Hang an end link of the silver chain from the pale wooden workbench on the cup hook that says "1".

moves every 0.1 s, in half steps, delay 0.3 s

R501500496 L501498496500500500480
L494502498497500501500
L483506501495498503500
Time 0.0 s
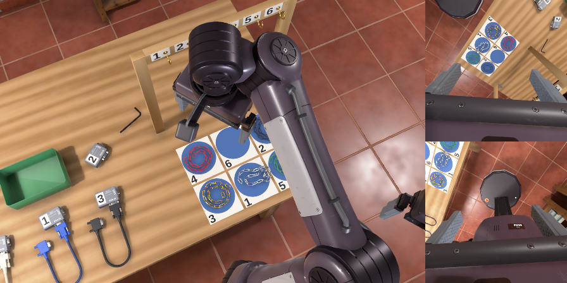C570 R589681277500600500586500449110e636642218 L502672322500600500414500551110e545640257

L463514505487496506500
L441522508479496514500
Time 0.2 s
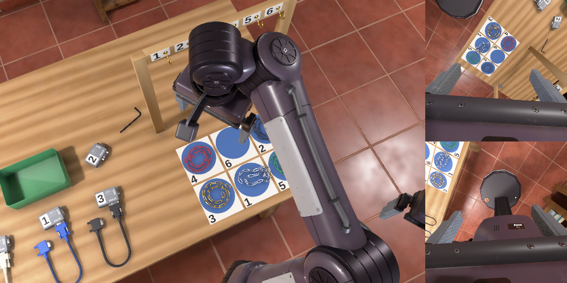C570 R589681277500600500586500449110e636642218 L501672322500600500414500551110e545640257

L419528509468494521500
L405528507457492528500
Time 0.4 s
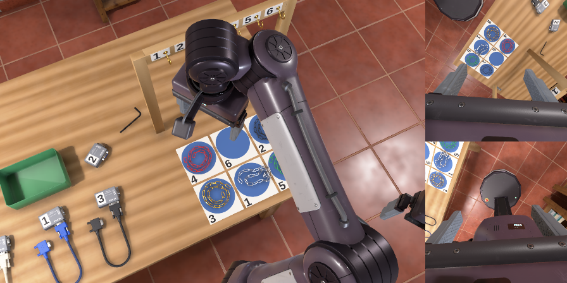C570 R589681276500600500586500449110e636642218 L499673322498600497413500550090e545641259

L406522499448490536500
L418512488444488543500
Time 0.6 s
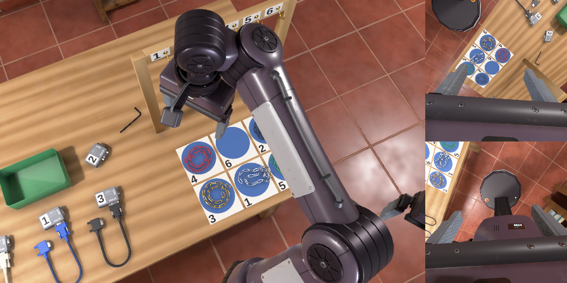C570 R589681276500600500586500449110e636642218 L491676324492599487412500548090e545642265

L444500478445488547500
L473492468443490551500
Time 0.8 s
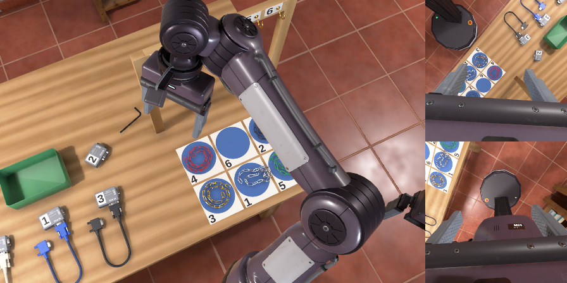C570 R589681277500600500586500449110e636642218 L480679324482593468411498545090e546646277

L503490459443490551500
R502498494 L526490454444488549500
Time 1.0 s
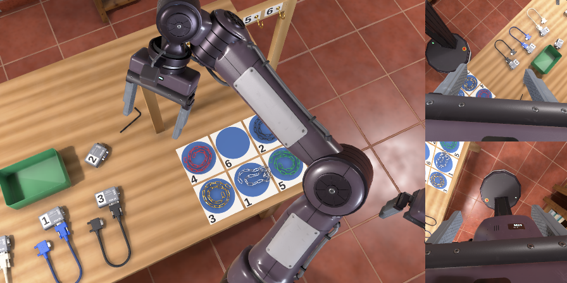C570 R589682277500600500586500449110e636642218 L471680323470580448409493542090e550656291

L542490449448486548500
L554492444452484545500
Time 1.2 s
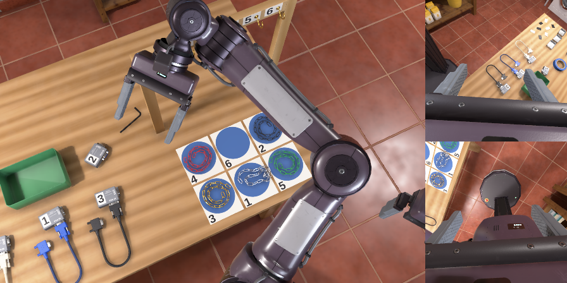C570 R589681277500600500586500449110e636642218 L470679320459559431410485541090e555670301

L563492443455480540500
L572488448461476536500
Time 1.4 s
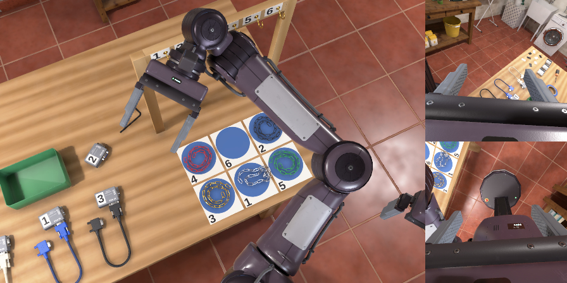C570 R589681277500600500586500449110e636642218 L473678315454535419411477540090e561688307

L583488458465470535500
L595490472467466536500
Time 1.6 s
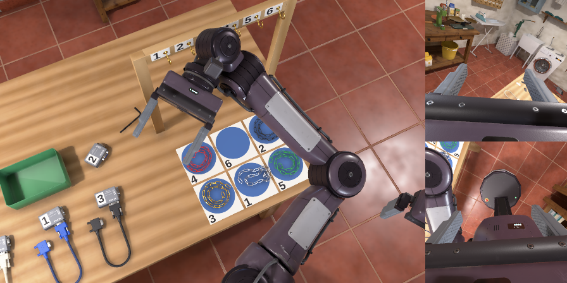C570 R589681277500600500586500449110e636642218 L480677309455512412414469540090e565708308

L607500489470462534500
L618512501474458536500
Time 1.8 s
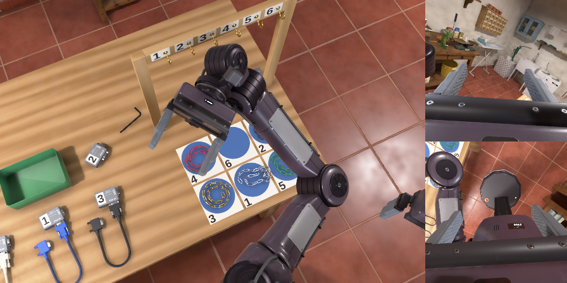C570 R589681277500600500586500449110e636642218 L488676304463494407414463536090e563728307

L620528512479458537500e297588463
L622546521484458537500
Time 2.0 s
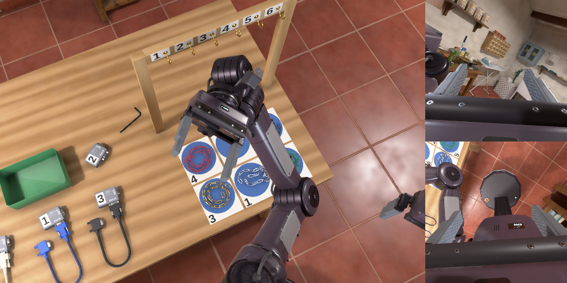C570 R589681277500600500586500449110e636642218 L499675302477478405416456530090e552748305

L618562526488456536500
L608578529493456535500
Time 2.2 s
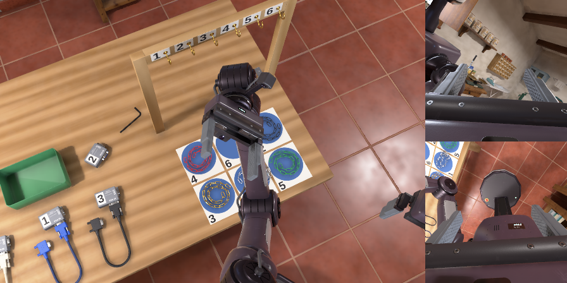C570 R589681277500600500586500449110e636642218 L512677303496467406418447523090e533763301

L593588532499460535500
L580594531504462533500
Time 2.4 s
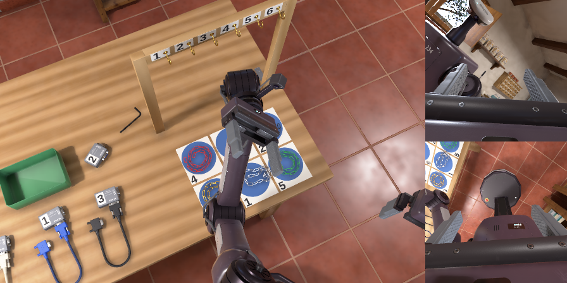C570 R589681277500600500586500449110e636642218 L526683306515461409424437514090e510769296

L567594528507466530500
L551590525508470528500
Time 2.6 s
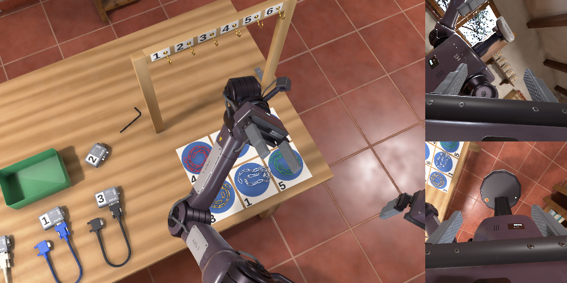C570 R589681277500600500586500449110e636642218 L537693310534462414431428505090e488764293

L537582521509472524500
L526574517512476521500
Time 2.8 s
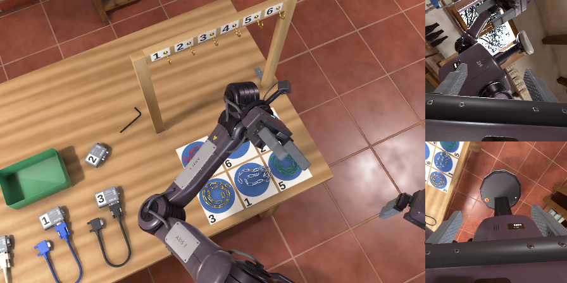C570 R589681277500600500586500449110e636642218 L545704314549468419440420495090e472752292

L517566514511480518500
L511558512510482516500
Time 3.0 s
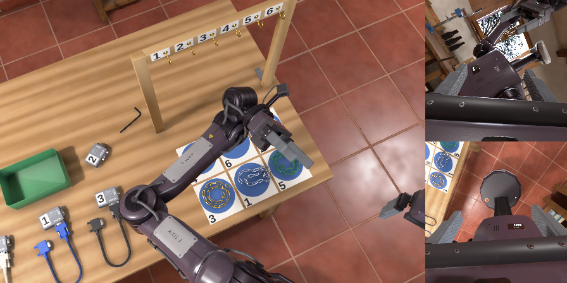C570 R589681277500600500586500449110e636642218 L550714317560475424449415488090e463738294

L507552511510484516500
L505550510511486516500
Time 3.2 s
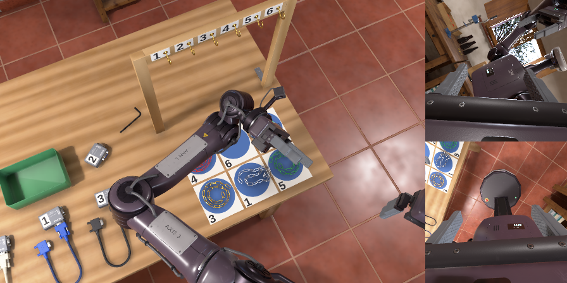C570 R589681277500600500586500449110e636642218 L553722319568483429457412480090e459723295

L503550509512486514500
L499556510516484516500
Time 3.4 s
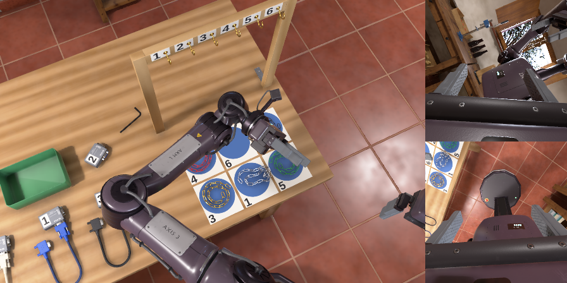C570 R589681277500600500586500449110e636642218 L554728321573489433463410475090e456715294

L496566511519484519500
L489580513524482523500
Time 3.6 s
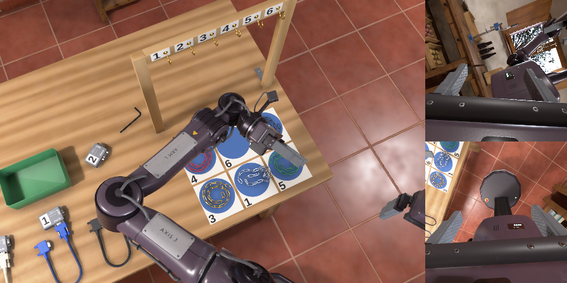C570 R589681277500600500586500449110e636642218 L555734322577496436470410470090e455711292

L484596518533478528500e497476491
L474608523542478533500e493464489
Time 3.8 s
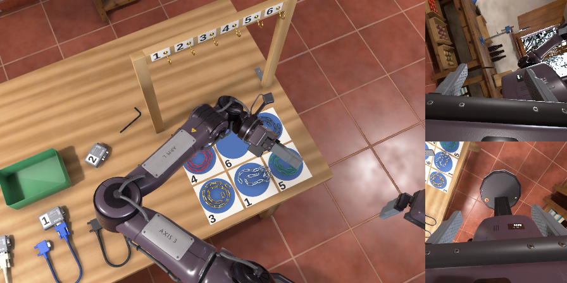C570 R589681277500600500586500449110e636642218 L554741324581504442478410463090e455710291

L463628530552476540500
L454620531556480541500
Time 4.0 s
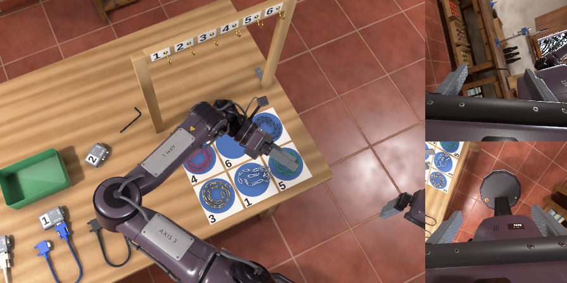C570 R589681277500600500586500449110e636642218 L553751327584517449489412453090e455710291

L446610529560484543500
L444598524561490545500
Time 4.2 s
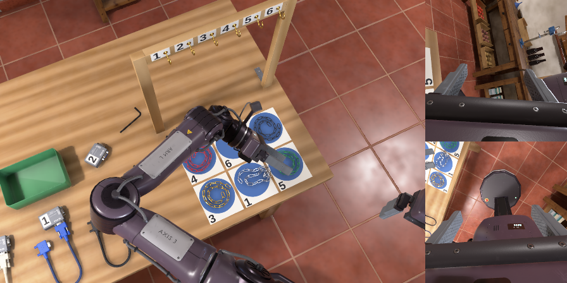C570 R589681277500600500586500449110e636642218 L549764330585536461505422438090e454706290

L441582519559496545500
L447564514551500542500
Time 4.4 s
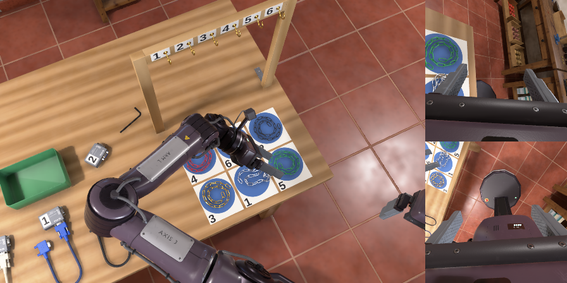C570 R589681277500600500586500449110e636642218 L544778334579556477521439424090e453700288

L455546508541504536500
L468530506529504526500
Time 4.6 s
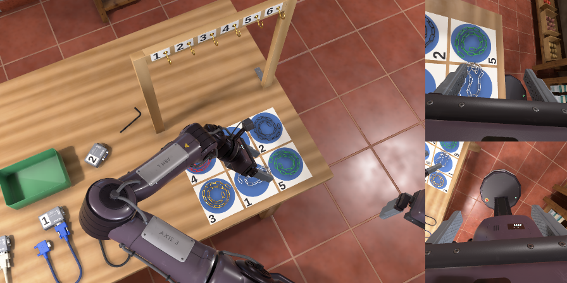C570 R589681277500600500586500449110e636642218 L537788336568573494531463413090e453695286

L480516502520502517500
L488508498510502509500
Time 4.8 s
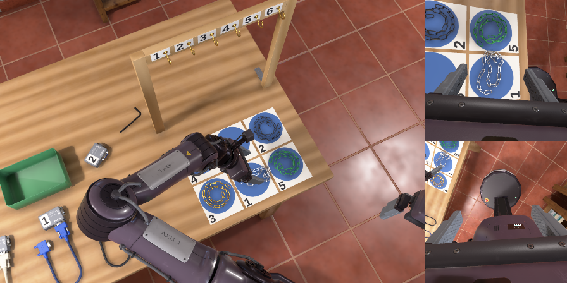C570 R589681277500600500586500449110e636642218 L532795338557582507535484408090e454691285

hold
hold
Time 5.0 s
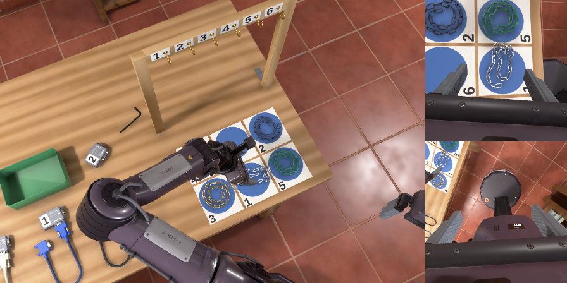C570 R589681277500600500586500449110e636642218 L529798339549586515534496406090e454689285

hold
hold
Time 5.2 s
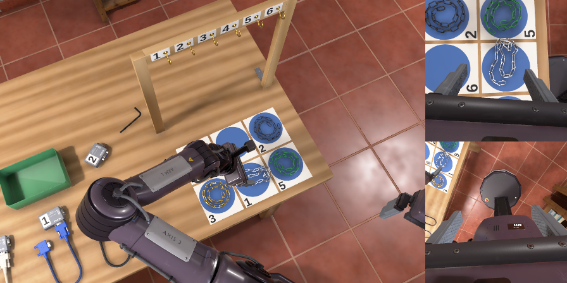C570 R589681277500600500586500449110e636642218 L527799339547587516533500406090e454689285

L501498496502500501500
L502496494
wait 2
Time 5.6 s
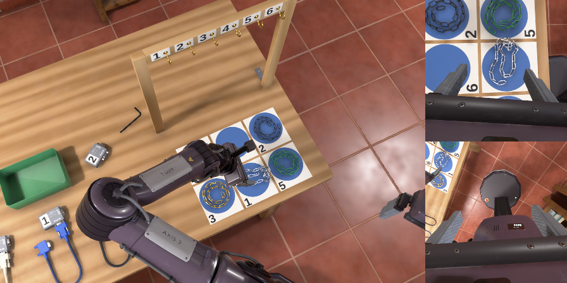C570 R589681277500600500586500449110e636642218 L528799339547587516533500406090e454689285

hold
L500506500501494496460
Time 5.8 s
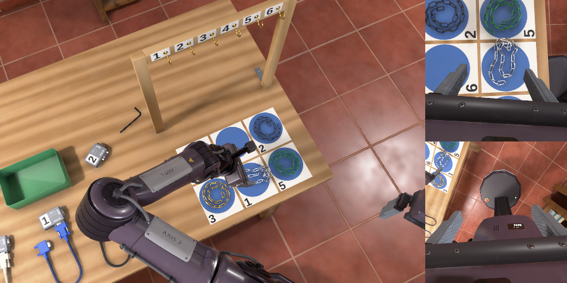C570 R589681277500600500586500449110e636642218 L528798338547587517533500406090e454689285

L499514502503488490460
L499522504508478484460
L498530506511472478500
